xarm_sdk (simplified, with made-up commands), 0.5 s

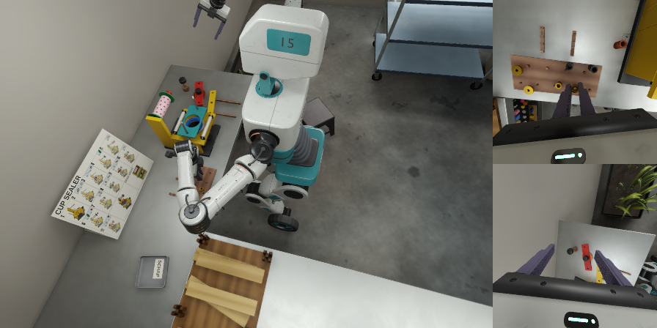R 483 -380 327, 50 0 -87, -87 0 -50, 102. L 341 266 66, 1 -1 -100, 27 -96 1, 17. Base. Camera -117 692 1209, 20 -42 -89, -96 -28 -9
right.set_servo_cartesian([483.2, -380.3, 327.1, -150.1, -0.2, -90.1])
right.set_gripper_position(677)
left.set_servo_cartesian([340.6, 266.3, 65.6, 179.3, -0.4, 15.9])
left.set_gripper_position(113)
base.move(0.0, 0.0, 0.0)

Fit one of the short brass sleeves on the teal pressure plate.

right.set_servo_cartesian([483.5, -380.2, 327.0, -150.1, -0.2, -90.1])
left.set_servo_cartesian([358.8, 213.8, 172.1, 179.7, 0.0, 15.9])
left.set_gripper_position(2)
